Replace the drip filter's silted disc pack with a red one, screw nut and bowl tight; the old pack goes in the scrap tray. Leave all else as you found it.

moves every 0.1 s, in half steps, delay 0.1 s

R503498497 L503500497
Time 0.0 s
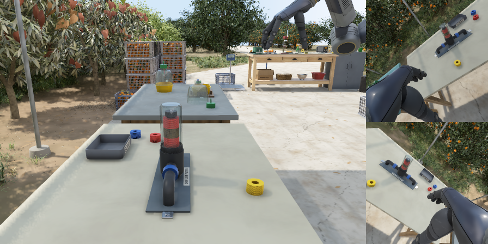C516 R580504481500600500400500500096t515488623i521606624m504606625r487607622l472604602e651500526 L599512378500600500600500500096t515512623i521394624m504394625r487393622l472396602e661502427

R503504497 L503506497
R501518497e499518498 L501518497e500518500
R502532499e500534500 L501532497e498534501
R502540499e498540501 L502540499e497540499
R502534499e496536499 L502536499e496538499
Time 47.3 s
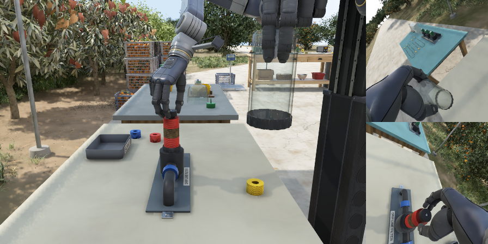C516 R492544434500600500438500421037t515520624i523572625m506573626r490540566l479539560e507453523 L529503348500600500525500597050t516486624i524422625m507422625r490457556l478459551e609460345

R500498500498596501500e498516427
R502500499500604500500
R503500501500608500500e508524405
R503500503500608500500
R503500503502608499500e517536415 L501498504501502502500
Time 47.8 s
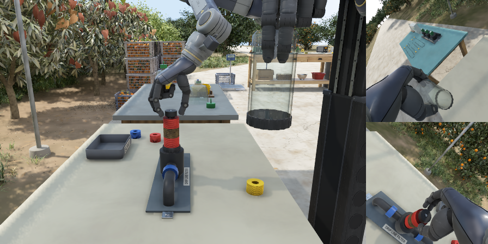C516 R492543434500600499400500500037t515520624i523572625m506573626r490540566l479539560e507457504 L529503348500600500525500597050t516486624i524422625m507422625r490457556l478459551e609460345

R504500505501608497500
R503500503499608498500e522544430 L501496504500500500500
R503500503500608500500
R503500503502596499500t500504501i500496500m500495500
R504500505502566499500e520528462
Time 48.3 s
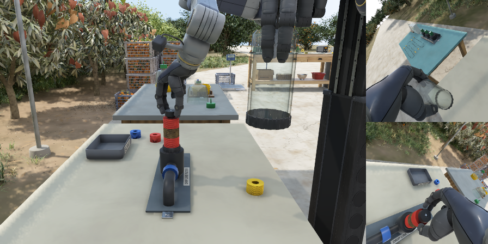C516 R492543434500600499440500580037t515520624i523572625m506573626r490540566l479539560e512468484 L529503348500600500526500597050t516486624i524422625m507422625r490457556l478459551e609460345

R501500504500538500500t500504500i500495500m500494500
R501498504t500506500i500495500m500494500
Ri500495500m500494500
Rt500502500i500501500m500494500
Rt501509498i500495499m500496498l500500499
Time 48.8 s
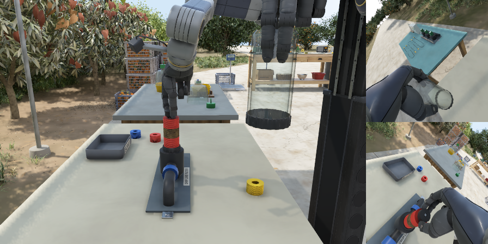C516 R492543434500600500481500598025t515526625i524567626m506565626r490540566l479539560e515472479 L529503348500600500526500597050t516486624i524422625m507422625r490457556l478459551e609460345

Rt502521493i499490497m500491495r500500497l500500498
Rt502526491i498487496m500489494l501500497
R502500499t502521493i498489496m500490495r500500497
Rt502522493i498487496m499488495r500500497l501501497
Rt503524492i498485496m499486495r500500497
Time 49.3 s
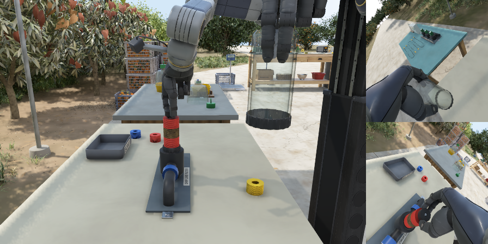C516 R492544434500600500480500598022t515529624i524567625m506565625r490540562l479539557e515472479 L529503348500600500526500597050t516486624i524422625m507422625r490457556l478459551e609460345

Rt503527490i498483495m499485494r500500497l500500498
Rt503530488i498482494m500484493r500501497l500500498
Rt503528490i498483495m500485494l500500498
R502498499498490501500t503526491i498484495m500486494r500501498l500501498
R500498500498472501500t503524492i498485496m500487495r500501498
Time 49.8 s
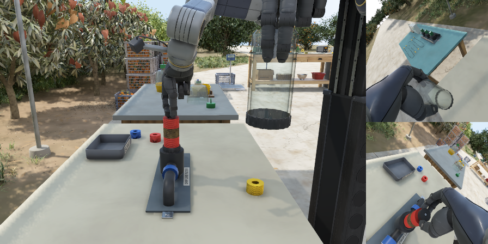C516 R492544434500600501480499598021t515529624i524566625m506564625r490541558l479540553e515472479 L529503348500600500526500597050t516486624i524422625m507422625r490457556l478459551e609460345

R500500500500440500500t503523492l500501499
R500500500500410500500i498486496m500488495r499501499l500501499e482460537
R500500500497396499500t503522493r499501499
R500500500497390499500t503521493r499501499l500501499e477456566
R499500498500390500500r500501499
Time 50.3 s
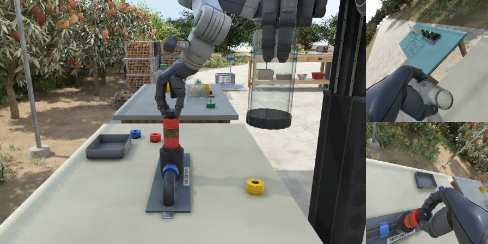C516 R492544434500600500420500560022t514528624i524566626m507565626r490542556l478541551e511465488 L529503348500600500526500597050t516486624i524422625m507422625r490457556l478459551e609460345

R501500497500390500500e482464581
R503500497497390499500t505522493i498488496e486466588
R504500499497390499500
R506498498500394500500e494484588
R506500498500398500500i498489497m499490496e501484575 L503498501
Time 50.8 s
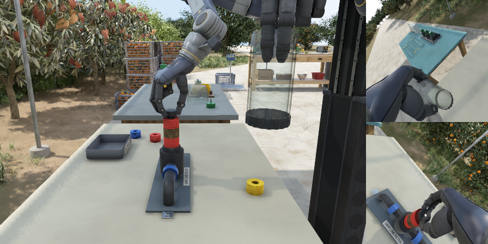C516 R492544434500600501407500462022t514527624i524565625m507564625r490543556l478542551e506455511 L529503348500600500526500597050t516486624i524422625m507422625r490457556l478459551e609460345

R506500498497414499500e505478551
R508500500497436499500
R506500498500448500500e504488513
R506500498499452498500
R506500498497454499500
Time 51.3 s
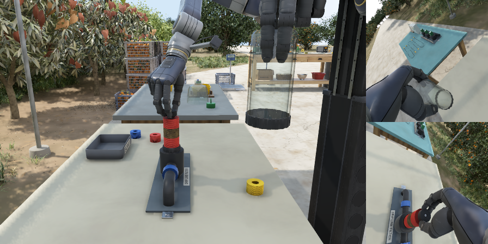C516 R492543434500600501452501412022t514527624i524565625m506563625r490543556l478542551e507450523 L529503348500600500526500597050t516486624i524422625m507422625r490457556l478459551e610460345

R506500498498452501500e484582549
R506500500500448500500e484614549
R506500500499446498500e491622538
R506500500499446498500e498616513
R506498498499434498500e503612489
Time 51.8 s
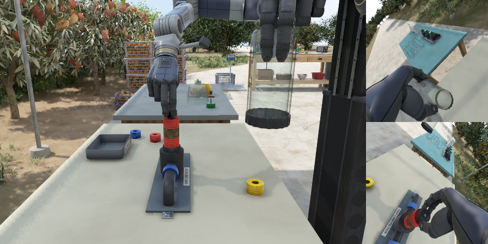C516 R492543434500600500497500400022t515527624i524565625m506563625r490543556l478542551e505470533 L529502348500600500526500597050t516486624i524422625m507422625r490457556l478459551e610460345

R506498500500418500500e506608458
R506500500500404500500
R507500502501396497500
R507500502501406497500t501513497i499494498m500496498e497490398
R507500502499434498500t500501500i500499500m500499500
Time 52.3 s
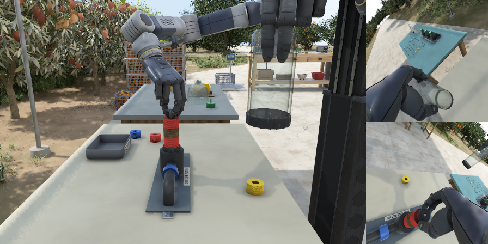C516 R492543434500600500572500430022t516526624i524565625m506562625r490543556l478542551e505491520 L529503348500600500526500597050t516486624i524422625m507422625r490457556l478459551e610460345

R505498503500464500500t499499500i500501500m500502500
R506500505t499498500i500503500m500503500
R504500505502506499500t499498500i500504500m500504500
R504500505501522497500t499495499i500506500m500508500r500499502l500499501
R503500503500544500500m500507500r500499504l500498504
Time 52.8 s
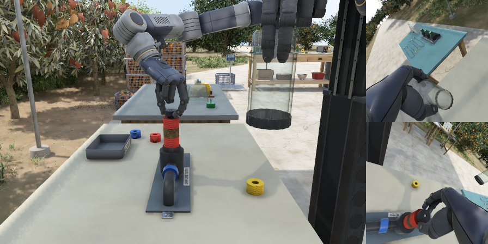C516 R492543433500600500583500445030t516522625i524569626m506566625r490543556l478542551e505489511 L529503348500600500526500597050t516486624i524422625m507422625r490457556l478459551e610460345

R501500504501576502500t499498500r500498507l501497504e501508582
R502498506500596500500t499501500l501499505
R502496506497594499500e507492584
R503496503498588501500r500500502l500500503
R503498501500580500500m501501500r500500502e500458540
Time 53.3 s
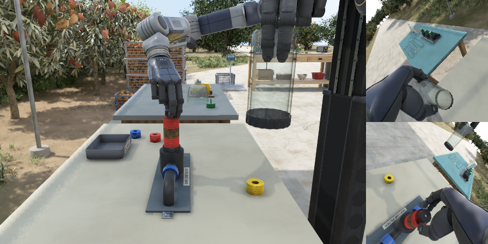C516 R492544434500600500531500405037t515520624i524573626m506572625r490540563l479540557e506490531 L529503348500600500526500597050t516486624i524422625m507422625r490457556l478459551e610460345

R502500499500572500500r500500502l500500502
R502500499500568500500r500500502e497470505
R503498501499568498500l501500501
R503498503497570499500
R503498501498570501500
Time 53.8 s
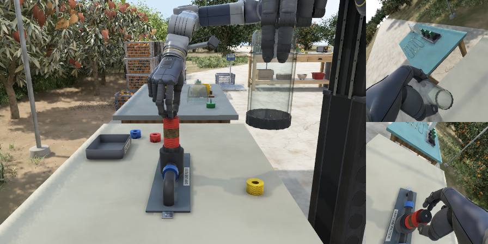C516 R492544434500600501457501410037t515521624i524573626m507573625r490540566l479539559e505480536 L529503348500600500526500597050t516486624i524422625m507422625r490457556l478459551e610460345

R501498502500580500500
R500498500500594500500e492514433
R500500500501602502500e493512412
R500498500501606502500e499512398
R501498502500608500500
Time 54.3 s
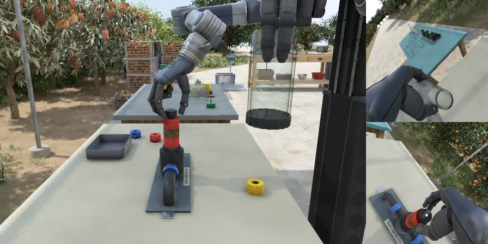C516 R492544434500600500404500473037t515521624i524573626m507573625r490540566l479539559e504482521 L529503348500600500526500597050t516486624i524422625m507422625r490457556l478459551e609460345

R501500504502610499500e517520394
R501500504502610499500 Lt505450480i497528493
R503500503502608499500e526492404
R506502505501608497500e526460410
R501498504500608500500e529452420
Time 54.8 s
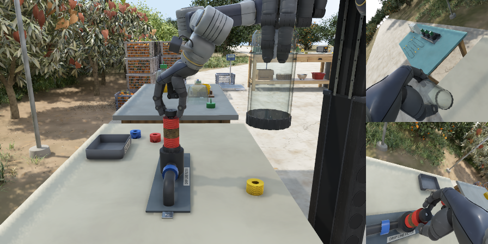C516 R492544434500600500421500561037t515521624i524573626m507573625r490540566l479539559e508486494 L529503348500600500526500597050t516487624i524422625m507422625r490457556l478459551e609460345

R501498502500590500500t500505500i500494500m500496500e529474438
R503496501500560500500
R501498504500532500500i500494500m500496500
R504500505500512500500t500504500i499500499m500501500
R503498503
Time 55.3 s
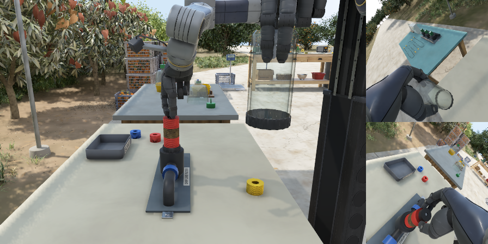C516 R492543434500600500481500598029t515525624i525568626m507570625r490540566l479539559e514480480 L529503348500600500526500597050t516487624i524422625m507422625r490457556l478459551e609460345

Rt500504500
Rt500499500m499500500
R501500504498492501500t500507498i500495499m499495499r500500499l500500499
R501500504498478501500t501515495i499491498m500491497r500500497l500500497
R501498504500452500500t502519494i499489498m500490497
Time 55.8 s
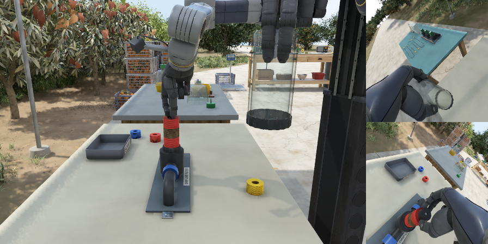C516 R492544433500600500476500597025t515529624i524570625m506569625r490540565l479539559e514480481 L529503347500600500526500597050t516487624i524422625m507422625r490457556l478459551e610460345

R501498504500418500500r500500497l501500497e477472541
R499498503500398500500i499489498r500500497
R499498503500394500500t502518494l501501498e471466568 Le498500501
R501498502498394501500r500500497l500500498
R498498501498392501500l500500498e477470587
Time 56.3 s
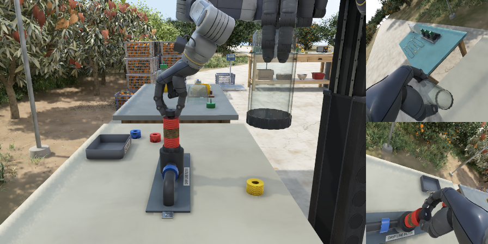C516 R492543434500600500412500547023t514530624i524568625m506568624r490540561l479540555e508474494 L529503348500600500526500597050t516487624i524422625m507422625r490457556l478459551e609460345

R498498501499392498500r500501497l500500498e484468589
R500498500500392500500
R500498500498394501500e496482600
R502498499497396499500t505520494m500494498r499501498l500501499e503480589
R501498497499406498500e507472563
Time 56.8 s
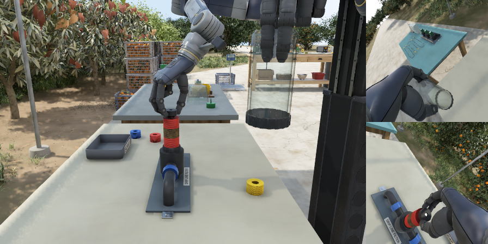C516 R492543434500600501410500457023t514529624i524567625m506567624r490541558l479540552e504466519 L529503348500600500526500597050t516487624i524422625m507422625r490457556l478459551e609460345

R503498497497424499500
R503498497497438499500r500502499l500501499e505490522
R503500497498444501500
R503498497498446501500
R503498497500444500500
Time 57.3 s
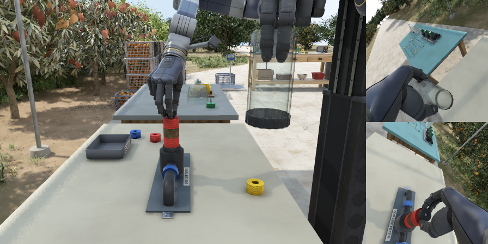C516 R492543434500600501459501409023t515529624i524568625m506567624r490543556l478542551e505462531 L529503348500600500526500597050t516487624i524422625m507422625r490457556l478459551e610460345

R505498494499444498500e497590516
R505498494499444498500e500604508
R505498496497434499500e504610486
R505498496499420498500e505596456
R508500498501410497500
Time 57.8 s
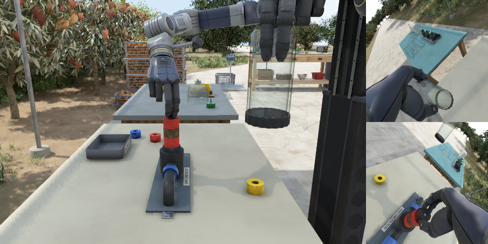C516 R491543434499600500521500402023t517529624i524568625m506566624r490543556l478542551e505484534 L529503348500600500526500597050t516487624i524422625m507422625r490457556l478459551e610460345

R508500498501400497500
R508500498499402498500t500514496i499494498m500497499e496492394
R508498500499428498500t500503499i500498500m500499500
R508498500501458497500t500499500i500501500m500501500
R508500500502482499500t500498500i500502500m500503500
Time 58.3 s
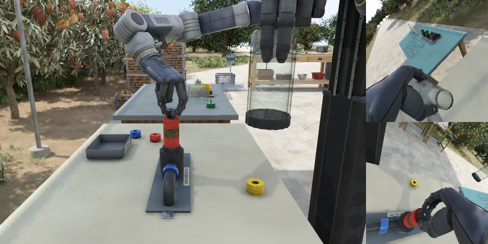C516 R491543434500600499582500442024t517528624i524568625m506566624r490543556l478542551e505489513 L529503348500600500526500597050t516487624i524422625m507422625r490457556l478459551e610459345

R507500502502502499500t499498500i500504500m500504500
R506500505500518500500t499496500i500505500m500505500r500499501l500500501
R504500505500538500500t498496500i500503500m500503501r500498504l500499504
R503500503502572499500t498496500m500502501r500499503l500499503e500510573 Lt506450480
R501498504500594500500t498499500r500499506l501498505
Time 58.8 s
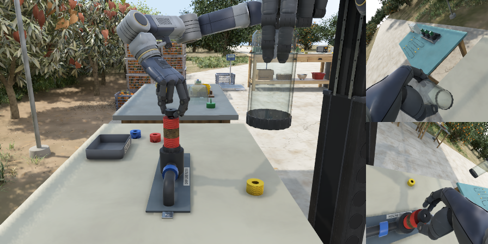C516 R492543433499600500572501431036t516521624i524573625m506572625r490542558l478541553e505490515 L529503347500600500526500597050t516487624i524422625m507422625r490457556l478459551e610460345

R502498506498594501500m500501500l500500503e506494584
R503498503497590499500l500500503
R503498501499582498500r500500502
R503498501500574500500r500500502l501500501
R503500501500572500500r500500502l501500501e498472507
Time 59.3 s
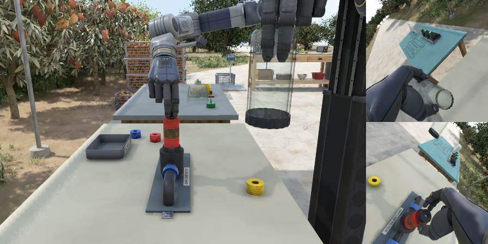C516 R492543434500600501496501400037t515521624i524573625m506573625r490541564l478540558e506487535 L529503348500600500526500597050t518486624i524421625m507422625r490457556l478459551e610460345

R504500501499570498500
R503498501500570500500r500499501l500499501
R501498502500570500500r500499501
R501498502498576501500e493504458
R500498500498588501500l501500501
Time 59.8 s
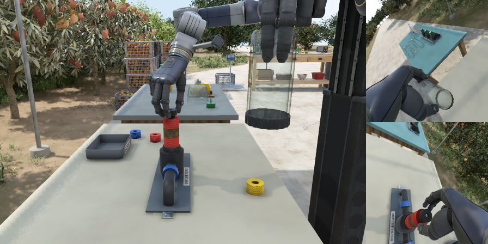C516 R492543434501600501441501420037t515521624i524573625m506573625r490540566l478539559e505482534 L529503348500600500526500597050t518486624i524421625m507422625r490457556l478459551e610460345

R500498500501598502500e493514418
R501500502502604499500e498510400
R501498502500608500500 Lt503450480m499525491
R503498501500610500500e515522395
R503500503502610499500
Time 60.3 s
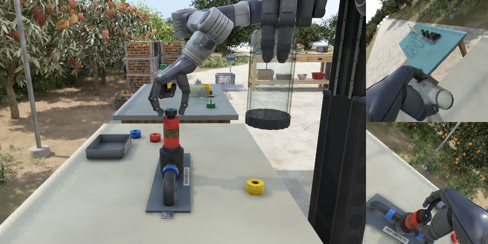C516 R492543433500600499400500510037t515521624i524573625m506573625r490540566l479539560e504486512 L529503348500600500526500597050t518486624i524421625m507422625r490457556l478459551e610460345

R503502503504608499500e526496402
R504504505502608499500e525460406
R501498504500608500500e527448418
R501496502500596500500t500505500i499495500m500495500e530468434
R503496501500566500500
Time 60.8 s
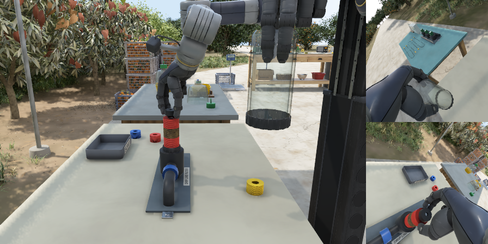C516 R492544434500600500449500586037t515521624i524573625m506573625r490540566l479539560e511481486 L529503347500600500526500597050t517486624i524421625m507422625r490457556l478459551e610460345

R503498503500538500500t500505500i500495500m500495500
Rt500505500i500500499m501500500
Rt500504500i500501500m500501500
Rt500505500
Rt500505499i499496500m500496499l500500499
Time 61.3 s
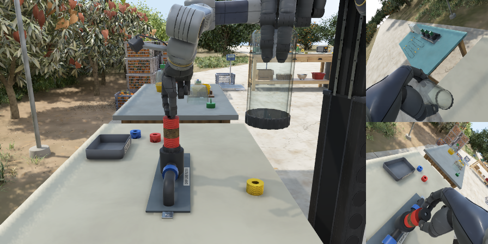C516 R492543433500600500481500598027t515528625i524571625m506570626r490540566l479539560e514481480 L529503348500600500526500597050t517486624i524421625m507422625r490457556l478459551e610459345

R501498504500496500500t501512496i499491498m500492497r500500497l500500497
R499500504500482500500t501519493i498487496m500488496e496490508
R499498504498458501500r500500497l501500497 Lt502450481
R501498504498426501500t501519494i499488497r500500497l501501498
R501498502500402500500r500500497l501501498e472468557
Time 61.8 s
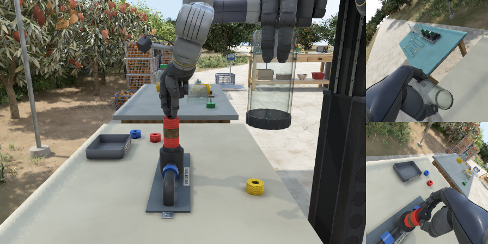C516 R492543434500600500458500591023t515530624i523569625m506568625r490540563l479540556e513479483 L529503348500600500526500597050t516486624i524422625m507422625r490457556l478459551e610460345

R501498502500392500500t502517495i499490498m500492498r500500497l500500498
R501498502500392500500t503519493i498489497m500491497r500500497l500500498e473468575
R500498500498394501500l500500498
R500498500498392501500r500501498l500501498e481470594
R500498500500392500500r500501498l500501498
